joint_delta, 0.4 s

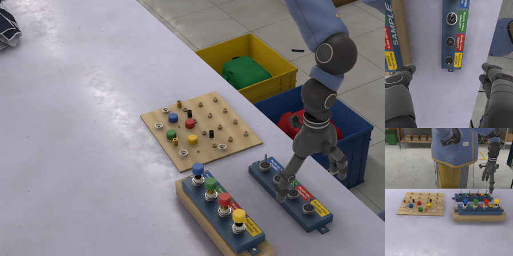R joints -38 137 35 113 -63 26 7, 698 -372 1034, 0 0 -100, -78 62 0, 152, tips 0 -89 177, 15 86 178, -15 86 178. Torso joints 625. Base. Camera 1848 -162 2124, -71 -32 -62, -38 92 -4

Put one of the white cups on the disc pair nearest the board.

R536494503480463537503467t500516500i500480500m500480500 T501 B500500500
